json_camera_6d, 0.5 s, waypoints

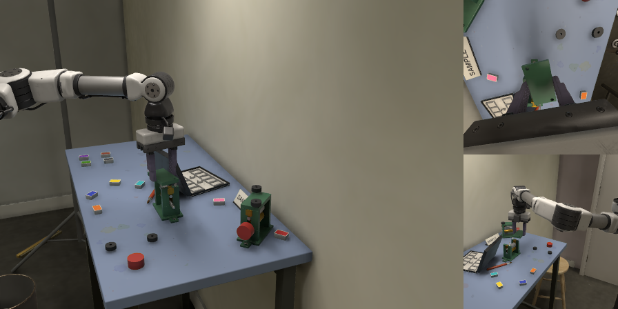R -176 49 1204, 0 94 35, -83 20 -53, 45. Base. Camera 603, 0 -94 -35
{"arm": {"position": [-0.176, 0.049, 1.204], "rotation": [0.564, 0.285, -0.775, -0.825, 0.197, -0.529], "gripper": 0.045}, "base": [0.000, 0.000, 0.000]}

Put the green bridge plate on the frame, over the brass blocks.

{"arm": {"position": [-0.176, 0.031, 1.252], "rotation": [0.388, 0.322, -0.864, -0.922, 0.136, -0.363], "gripper": 0.035}, "base": [0.000, 0.000, 0.000]}
